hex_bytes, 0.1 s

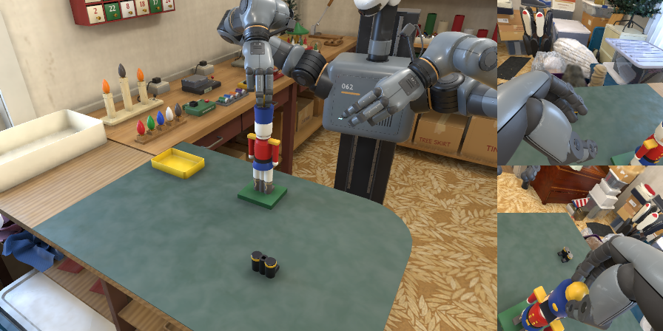R 34 311 845, 1 100 0, -2 0 -100, 22, tips 17 28 123, 25 67 125, 6 66 125, -13 41 58. L 226 301 725, -61 71 36, 52 1 85, 36, tips 17 -21 124, 26 -73 125, 6 -73 125, -13 -40 67. Camera 604, -1 51 86, 100 1 0

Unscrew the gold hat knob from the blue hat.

7FC7FA80180D802560EB98008008008008008008007F17F2800800800800800800800800800A06800800800800800800800800800800800800
